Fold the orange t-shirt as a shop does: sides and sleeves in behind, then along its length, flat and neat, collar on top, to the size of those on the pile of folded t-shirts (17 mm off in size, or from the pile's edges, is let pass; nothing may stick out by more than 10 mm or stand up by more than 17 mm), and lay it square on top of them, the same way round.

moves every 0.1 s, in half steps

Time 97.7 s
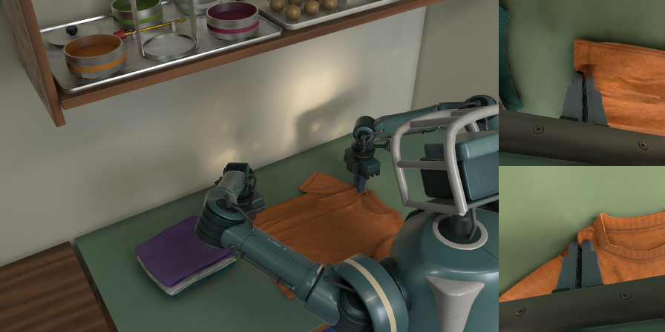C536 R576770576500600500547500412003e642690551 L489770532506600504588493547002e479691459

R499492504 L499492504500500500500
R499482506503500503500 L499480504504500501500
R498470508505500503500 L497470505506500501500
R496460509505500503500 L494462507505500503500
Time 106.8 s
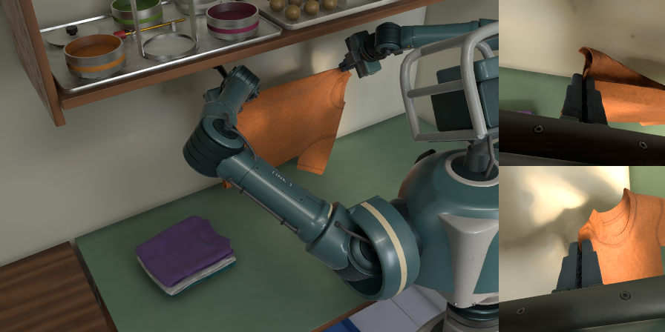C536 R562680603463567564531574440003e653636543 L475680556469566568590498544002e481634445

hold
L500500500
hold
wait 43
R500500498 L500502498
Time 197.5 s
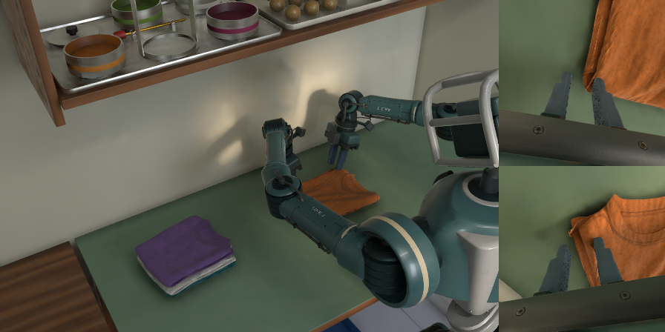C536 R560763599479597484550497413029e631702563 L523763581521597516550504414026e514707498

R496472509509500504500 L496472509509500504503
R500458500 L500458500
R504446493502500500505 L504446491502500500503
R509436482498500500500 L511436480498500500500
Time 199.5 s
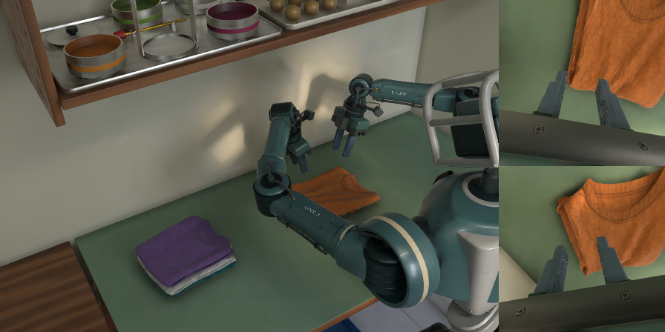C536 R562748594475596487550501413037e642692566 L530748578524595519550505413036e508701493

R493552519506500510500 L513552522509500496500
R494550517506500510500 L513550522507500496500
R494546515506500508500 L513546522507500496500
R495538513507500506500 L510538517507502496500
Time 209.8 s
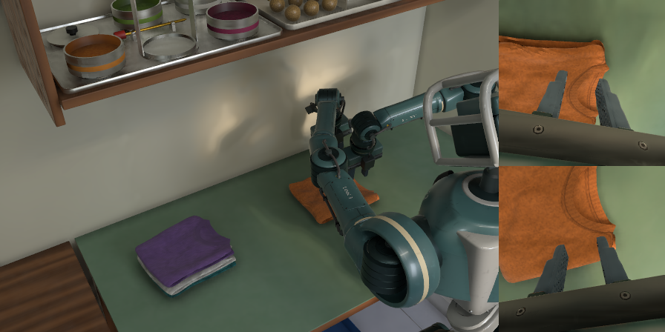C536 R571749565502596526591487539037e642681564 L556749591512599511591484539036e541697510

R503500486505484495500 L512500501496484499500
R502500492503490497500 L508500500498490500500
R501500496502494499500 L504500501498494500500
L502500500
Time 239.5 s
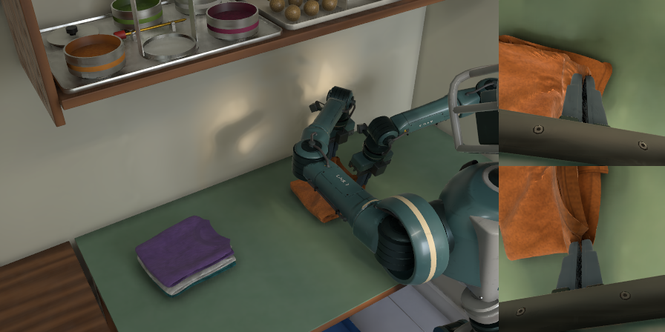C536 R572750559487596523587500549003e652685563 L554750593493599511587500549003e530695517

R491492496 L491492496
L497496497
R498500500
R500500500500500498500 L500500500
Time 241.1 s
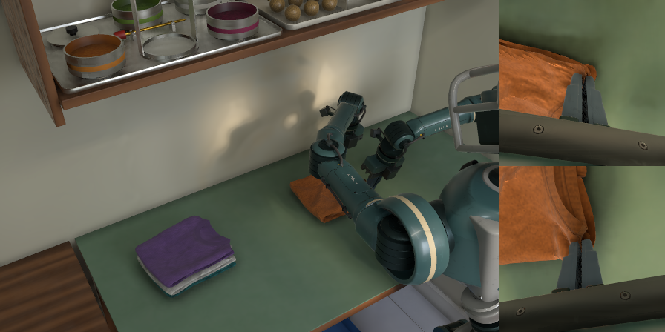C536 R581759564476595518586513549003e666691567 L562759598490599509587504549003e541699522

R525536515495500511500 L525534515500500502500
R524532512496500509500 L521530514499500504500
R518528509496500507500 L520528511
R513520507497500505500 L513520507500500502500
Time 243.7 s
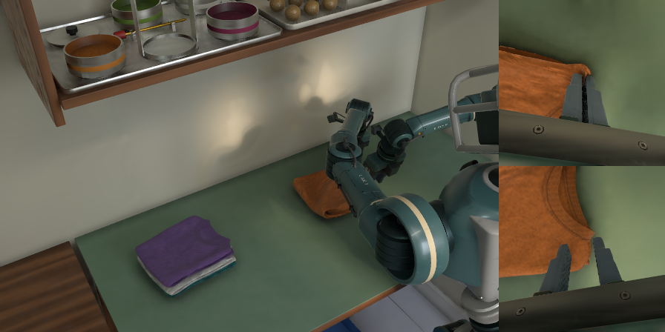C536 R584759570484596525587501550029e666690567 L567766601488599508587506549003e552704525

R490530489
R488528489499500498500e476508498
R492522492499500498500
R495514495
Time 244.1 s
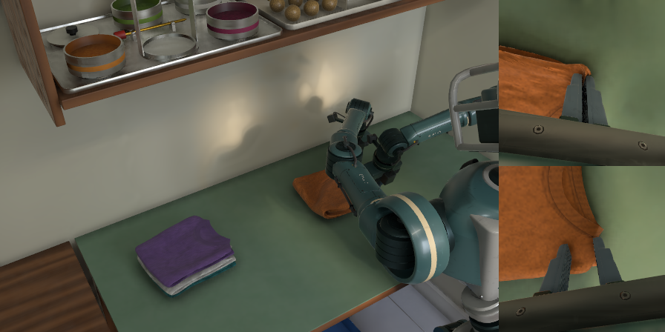C536 R582765568486596524587500549029e661692566 L567766601488599508587506549003e552703525

hold
hold
R500500500
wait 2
R500502500
R500504502
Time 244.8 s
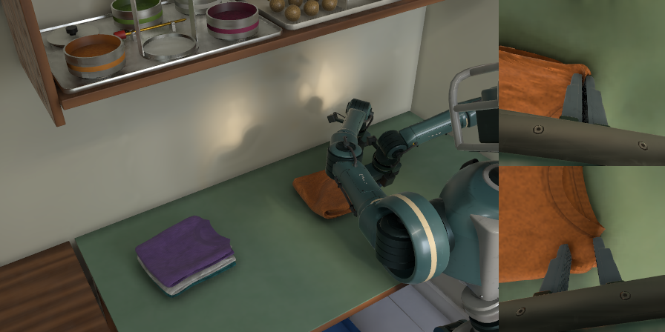C536 R582766568486596524587500549029e661693566 L567766601488599508587506549003e552703525

R500506502
hold
R500504500
R500506502
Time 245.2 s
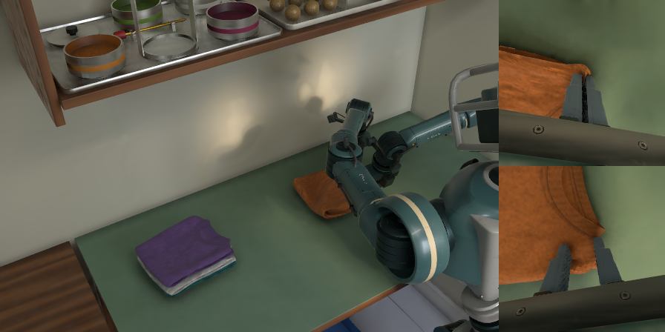C536 R582767568486596524587500549029e661693566 L567766601488599508587506549003e552703525

R500506502
R500506502
hold
hold
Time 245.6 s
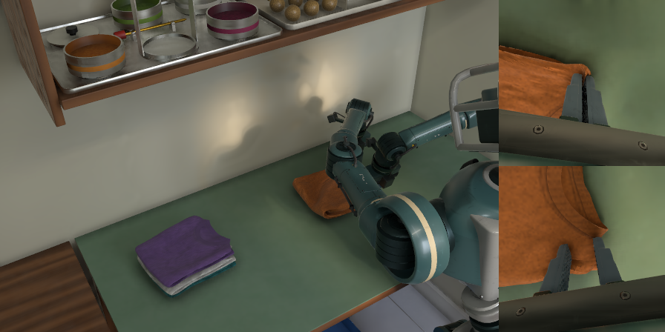C536 R582768568486596524587500549029e661694566 L567766601488599508587506549003e552703525

L500500500498500500500
R500504502
hold
hold
L500502502
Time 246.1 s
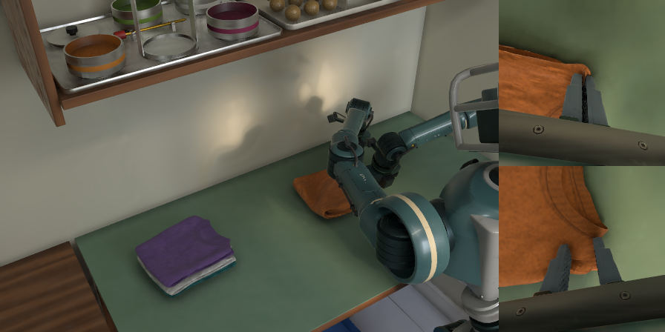C536 R582768568486596524587500549029e661694566 L567766601488599507587507549003e553703525

hold
hold
hold
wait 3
R500504502500500498495
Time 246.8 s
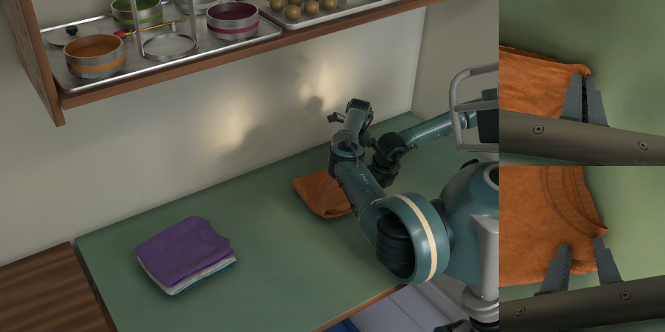C536 R582768568486596524587500549028e661694566 L567766601488599507587507549003e554703525

R501504502
R505504503500500500495
R507504504 L500500500
R507504504500500498496
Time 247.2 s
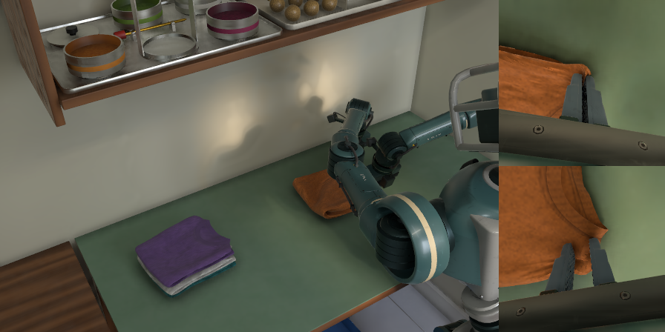C536 R582768568486596524587500549016e661694566 L567766601488599507587507549003e553703525

R507504504
R507504504500500498496
R507504504
R505504503500500500497
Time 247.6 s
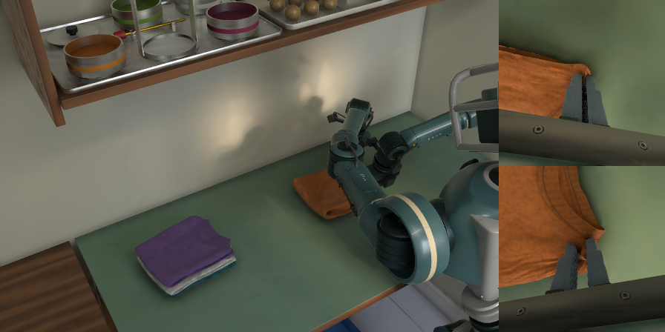C536 R583768569486596524587500549009e662694566 L567766601488599507587507549003e553703525

R505504503
R507504504500500498497
R507504504
R505504503
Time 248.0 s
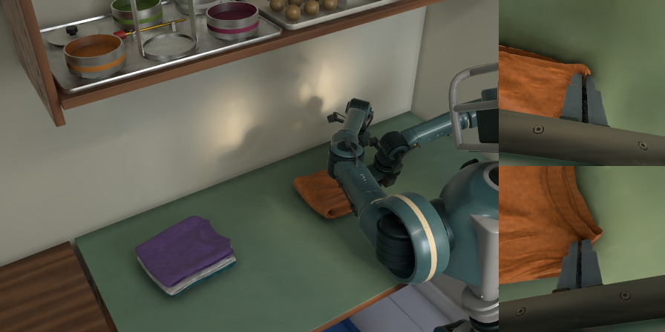C536 R584768569486596524587500550003e663694566 L567766601488599507587507549003e553703525

R505504503
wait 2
R501506502
hold
R504504501
hold
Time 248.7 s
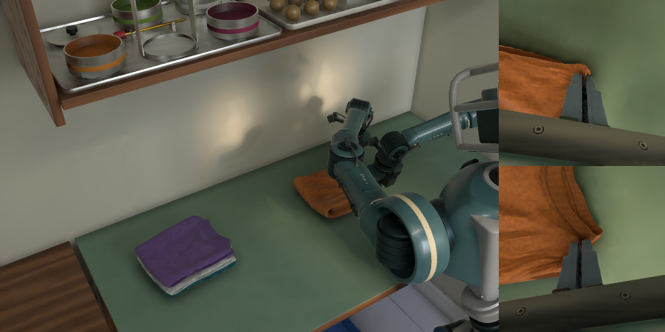C536 R584768570486596524587500550003e663694567 L567766601488599507587507549003e553703525

hold
hold
R501506502
hold
hold
hold
R504504501
hold
hold
R501506502
hold
hold
R504504501
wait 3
R501506502
hold
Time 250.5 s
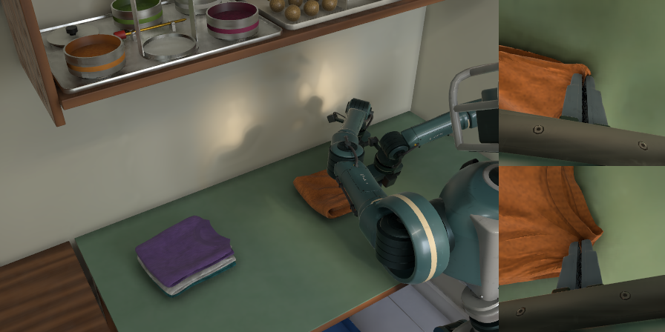C536 R584768570486596524587500550003e663694567 L567766601488599507587507549003e553703525

R504504501
hold
hold
R501506502
hold
R504504501
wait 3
R501506502
hold
R504504501
hold
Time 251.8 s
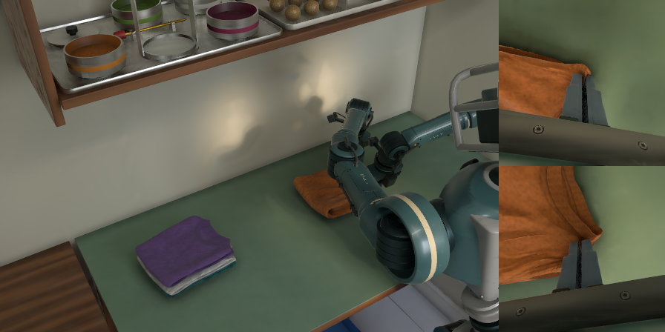C536 R584768570486596524587500550003e663694567 L567766601488599507587507549003e553703525

hold
R501506502
hold
hold
R504504501
hold
hold
hold
R503506503
hold
hold
hold
R504504501
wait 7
R502502500 L498498500
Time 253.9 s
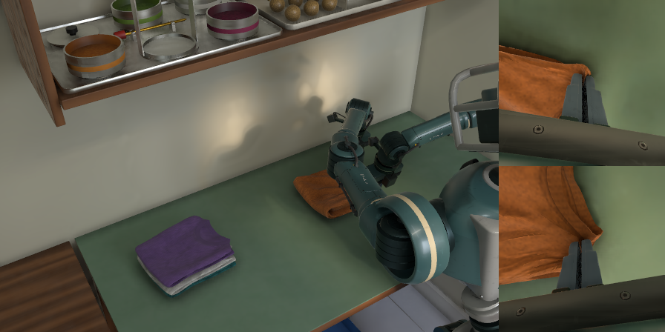C536 R584768570486596524587500550003e663694567 L567766601488599507587507549003e553703525

R498496500 L496494499
R494488499 L493486496
R491478496 L487480493502500499500
R485470492 L484474490
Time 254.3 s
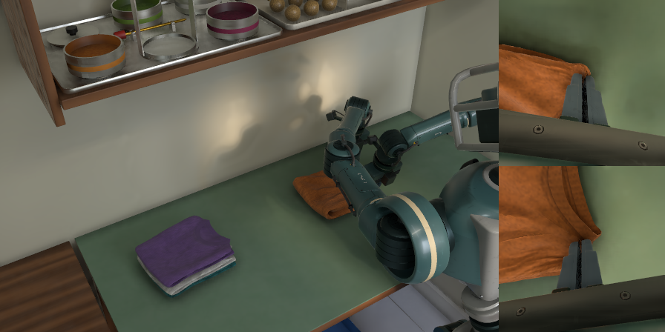C536 R583766569487596524587499549003e662693566 L566763600489599508587506549003e549702524

R480464489 L478470488502500499500
R478464488 L478468488503500497500
R478466488 L477470486
R476466488 L475470485500500498500
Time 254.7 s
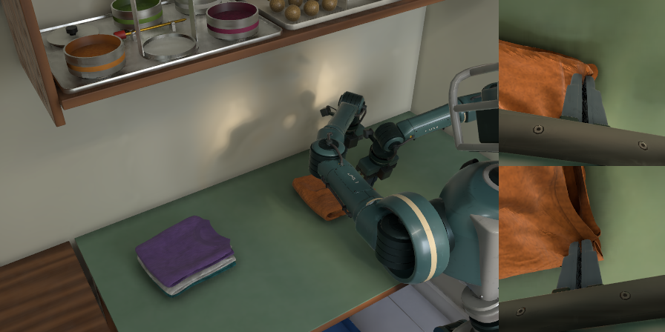C536 R579758567487596524587499549003e658689565 L561757597490599510587504549003e541698521

R475466485 L475470485502500499500
R473468485 L475472485503500497500
R473470485 L475474485
R475476485 L477478486500500498500
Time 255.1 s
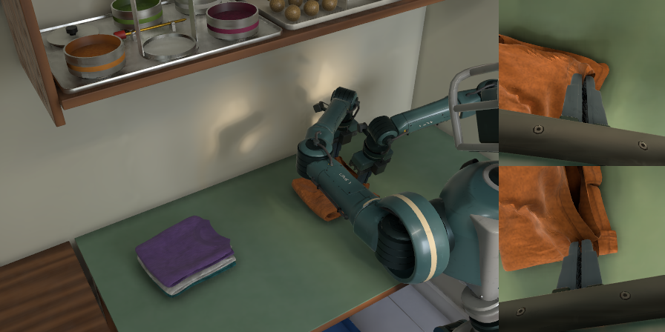C536 R573751564487596524587499549003e653686564 L556751594492599512587501549003e533695518

R480482489 L481482487500500498500
R485488492 L485488492
R491492496 L491494496
hold
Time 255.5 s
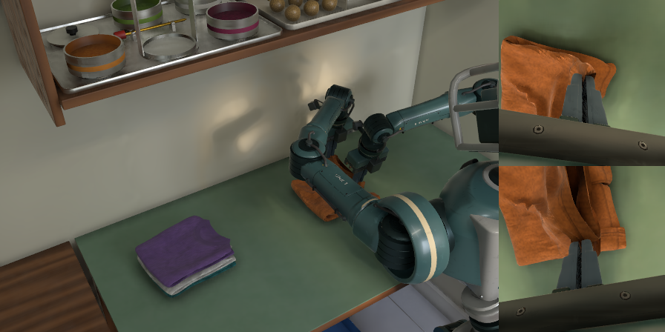C536 R570749562487596524587499549003e650685562 L553748592493599512587500549003e529694516

R498498500
hold
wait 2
B500503500
B499507500
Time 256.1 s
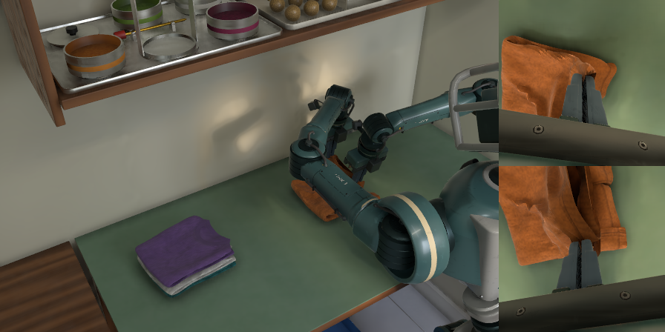C536 R570748562487596524587499549003e650685562 L552748592493599512587501549003e529694516

B498512500
B497516500
B497520500
B496525500
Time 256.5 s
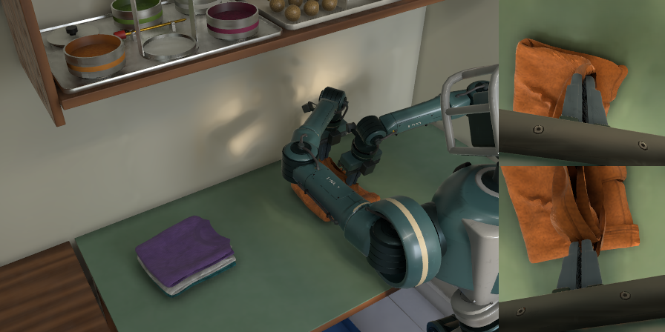C536 R564748558487596524587499549003e644685559 L547748589493599512587501549003e523694512

B496529500
B495532500
B495533500
B494535500
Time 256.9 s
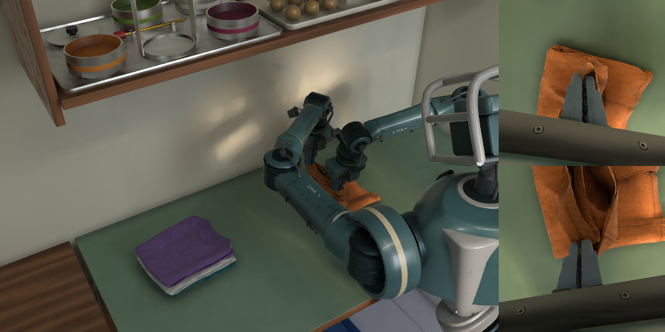C536 R553748552487596524587499549003e633685552 L535748582493599512587500549003e512694506

R500500500 L500498500 B494537500
B494538501
B495539501
B495538500
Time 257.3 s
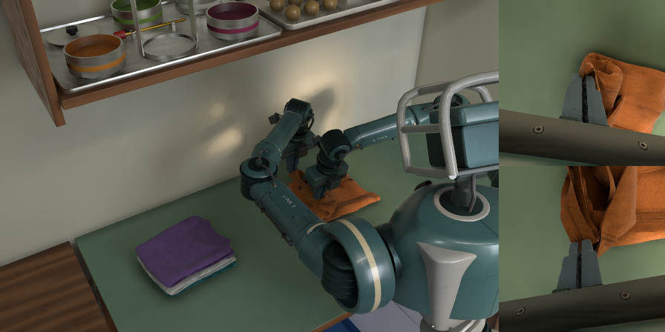C536 R538748544487596524587499550003e618685544 L521748574493599512587500550003e497694498

B494537500
B494535500
B495533500
B496530500
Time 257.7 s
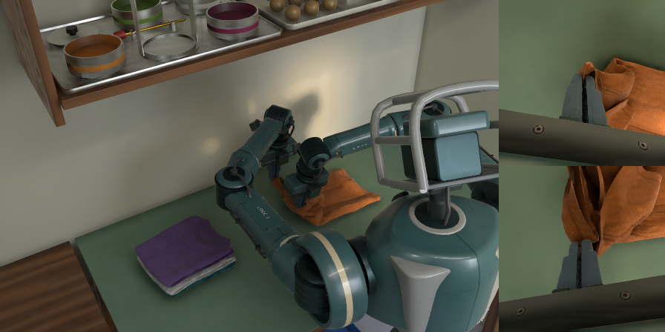C536 R525748536487596524587499550003e605685537 L508748566493599512587500549003e484694490

B496527500
B496523500
L500500500 B497519500
B498514500
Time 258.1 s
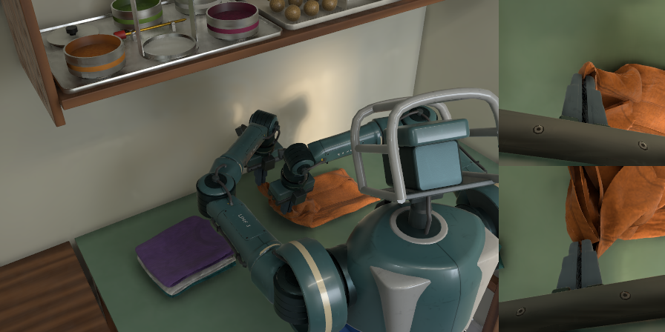C536 R516748531487596524587499550003e596685532 L499748561493599512587500549003e475694485

B499510500
B499505500
hold
hold
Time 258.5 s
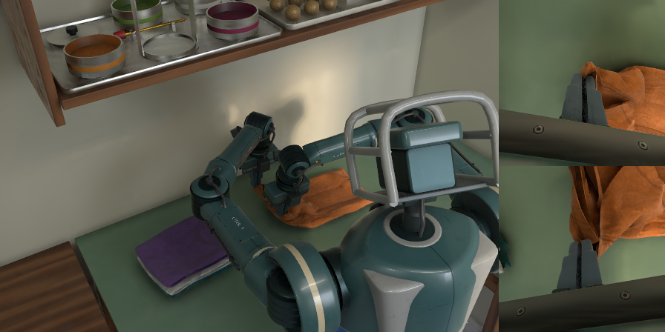C536 R514748530487596524587499550003e594685530 L496748560493599512587500549003e473694483

hold
hold
hold
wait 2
R496502499 L498502500
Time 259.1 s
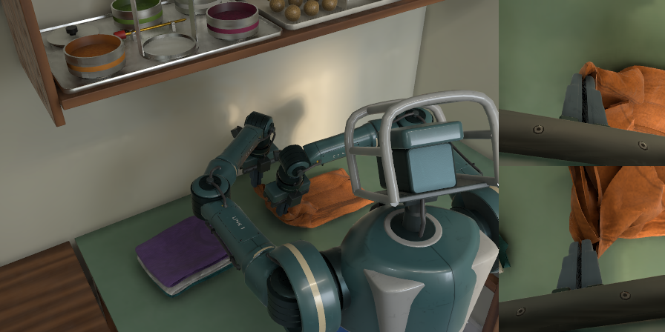C536 R514748530487596524587499550003e594685530 L496748560493599512587500549003e473694484

R493502496500500498500 L495504497500500498500
R487506493503500497500 L487506493503500497500
R484508490503500495500 L480508491503500495500
R477512486504500493500 L476514490504500493500
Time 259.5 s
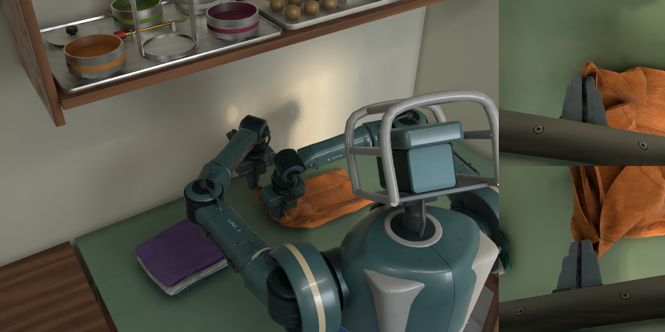C536 R511750528490596526587496549003e590685529 L493749558495599514587497549003e469695481

R471516485504500493500 L472520487504500491500
R469520484504500491500 L471522485504500491500
R471522485504500491500 L469522484505500489500
R471524483504500491500 L471524485505500489500
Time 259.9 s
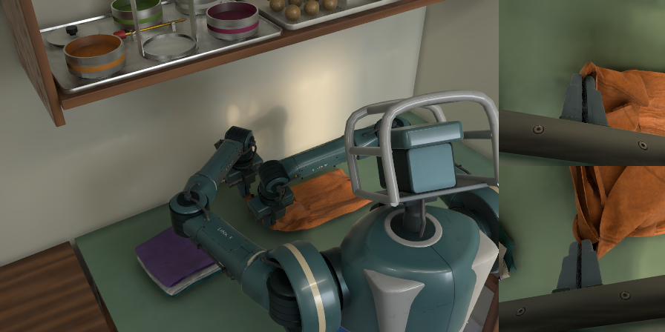C536 R505754524496596529586488549003e580687524 L487754555503598517586489549003e462698476

R471526485506500491500 L470526486505500489500
R473528485506500491500 L472528487505500489500
R475528485504500491500 L474530487506500491500
R475530485504500491500 L476530488506500491500
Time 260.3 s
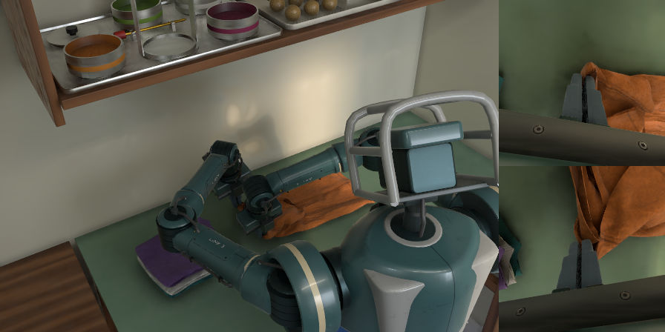C536 R499760521503594533585481549003e570690518 L482760552509597522585481549003e455703469

R478528488504500491500 L480528489504500491500
R484526490504500493500 L484526490504500493500
R487522493503500495500 L487522493503500495500
R491514496503500497500 L491514496501500496500
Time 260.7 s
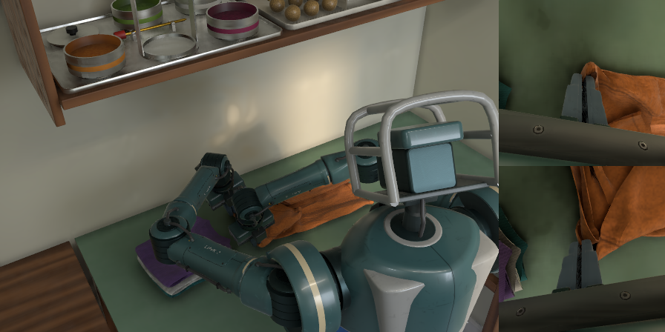C536 R496765519508593536584475548003e564694512 L478765550514596524584475548003e452706465

R495508497 L494508499501500496500
L498504500
hold
hold
hold
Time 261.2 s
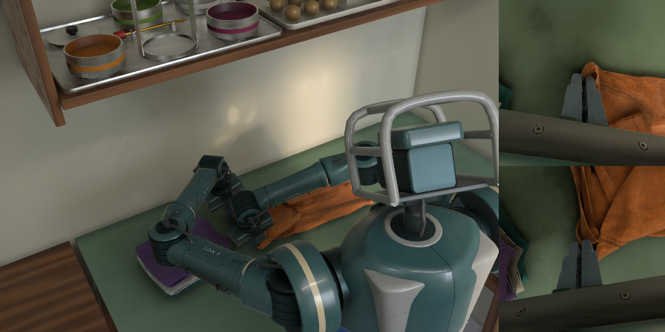C536 R495766519508593536584474548003e563695511 L478766550516596525584474548003e451707464

R496500499500500500506 L498500500500500502506
R494500499500500502512 L496500499500502502512
R495500497 L495500497499502504500
R495500497497500503508 L493500496499500504508
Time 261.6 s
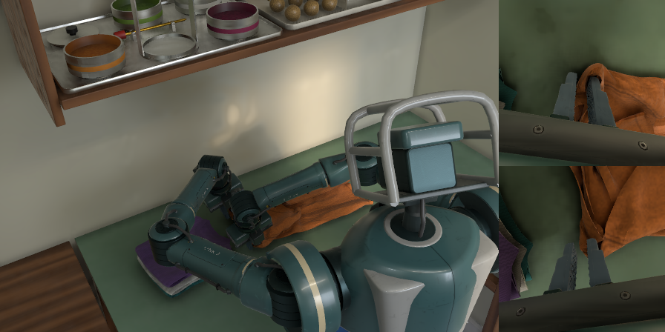C536 R494766518507593536584475548019e562695511 L477766549514596524585476547019e451707464

R495500497 L493500496
R494500499497500503500 L493500496499500504500
R491498496499500504500 L493498496497500505500
R491496496497500505500 L491496496497500505500
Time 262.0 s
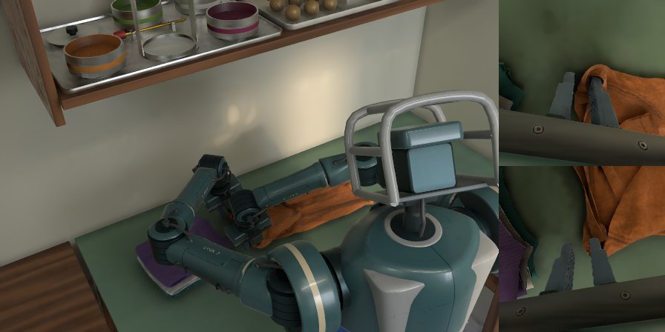C536 R493766518505594534585478548020e562695511 L476766548511597522585479548019e451706464

R487494493496500507500 L489492495496500507500
R487490493496500509500 L485490492496500509500
R485484492496500509500 L485484492496500509500
R485478492496500509500 L483480492496500509500
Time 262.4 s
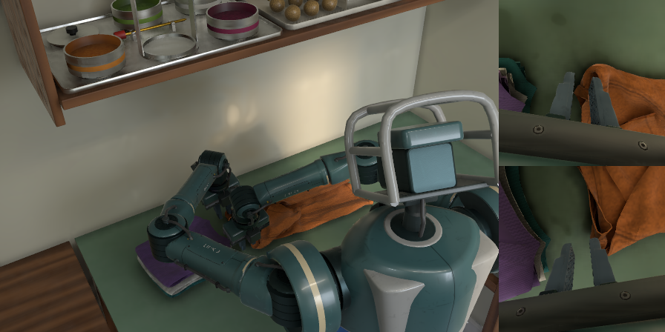C536 R490763516499595531586485549020e563695512 L473763547505598519586486548019e451704464

R485472492496500509500 L485472492494500509500
R487464493496500509500 L487464493494500509500
R489458493494500509500 L489458495496500509500
R491456496494500509500 L491454496496500509500
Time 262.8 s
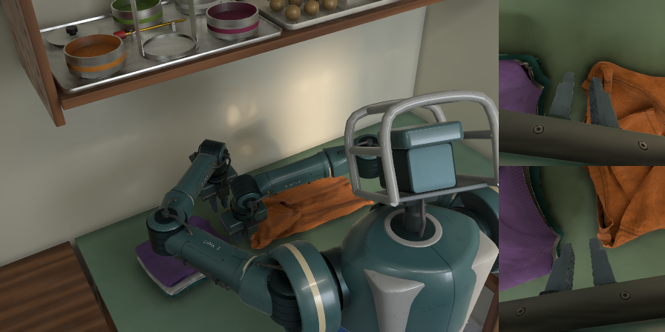C536 R487755514492596527587493549020e564691513 L470755545499599516587493549019e451700464

R493456496496500509500 L493456496496500509500
R495458497496500507500 L497458497496500507500
R498466500497500505500 L499466498496500507500
R500474500499500506500 L498474500
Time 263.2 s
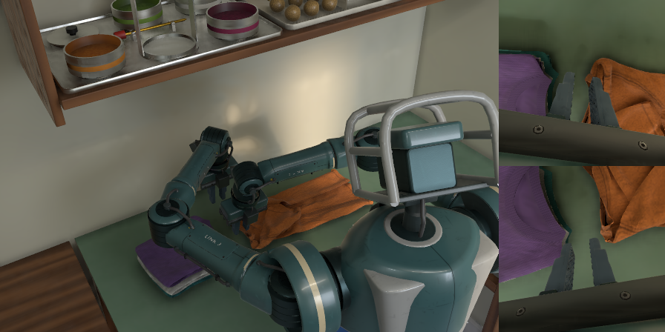C536 R487747514487596524587499549020e567687514 L469747545494599513587499549019e452695466

R500486500
L500496500
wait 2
R500500500
hold
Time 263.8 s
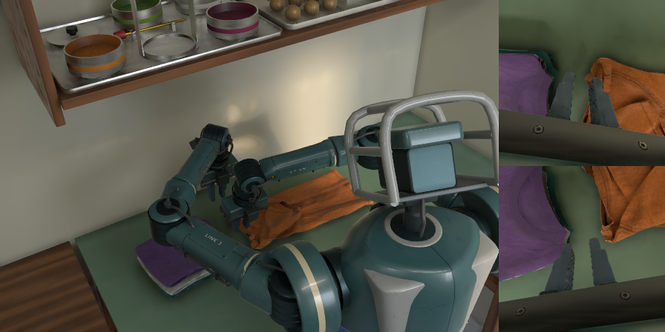C536 R487746514486596524587500549020e568687515 L469746545493599512587500549019e452694466

R502500500498502500500
R505500503
R511498507498506500500 L500502500
R518496509496510501500
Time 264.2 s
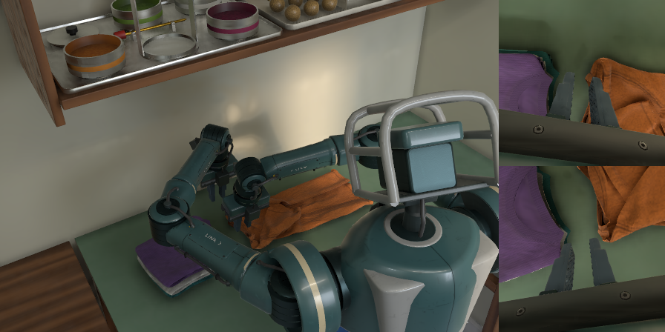C536 R488746515487596524589500546020e568686516 L469746545494599513587500549019e452694466

R528496513495514503500 L500502500500502502500
R534496519493518502500 L500502500500506502500
R542494523491522502503 L502502500500510500505
R551492527491526502500 L500504498500514500500
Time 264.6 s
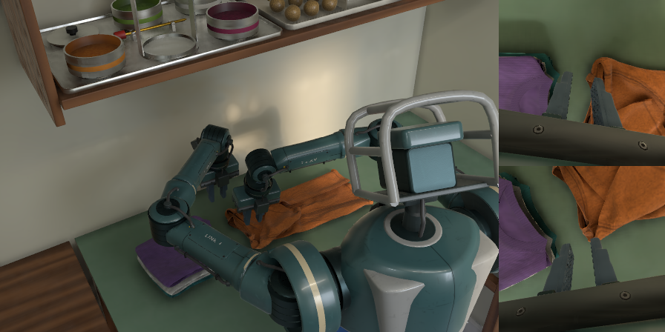C536 R496744519489597520594504533023e575686521 L469747545494599513590500544024e452695466

R556492530489528503500 L502504499500520500505
R560494531489530503500 L505502497500526500500
R562494532489530503503 L509502498500530500505
R560494531489530503500 L511502497500532500500
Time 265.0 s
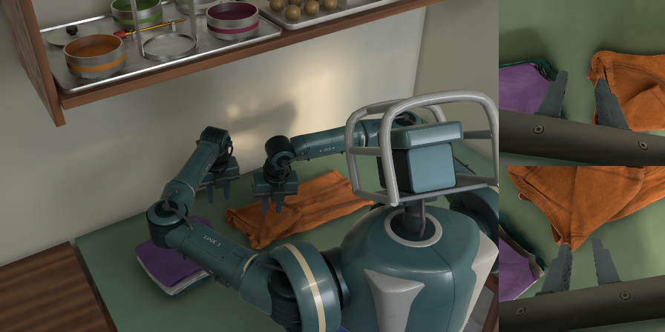C536 R509743526490598514599509511026e587685527 L471747544496599514597500526034e452695465

R560496531487532503500 L516502496502534499506
R562498534487532503500 L518500494502536499500
R562498534487532503503 L520500493500536500506
R562498532489530503500 L522500493500536500500
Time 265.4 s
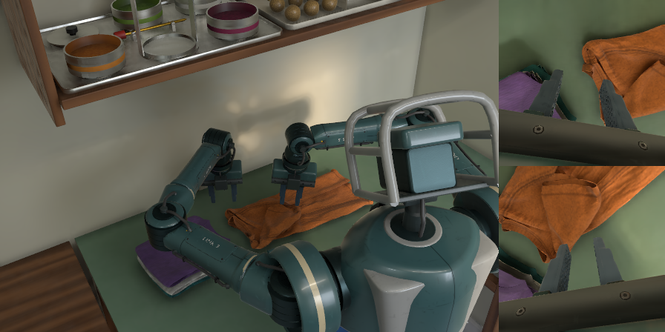C536 R521742534490599507599511487029e600686532 L475747543500599515600500500046e451696464

R562498532489530503500 L522500493500536500505
R560498531489532503500 L520500493500536500500
R560500533487532503503 L523500491500534500506
R562502534487530503500 L523500491500534500500
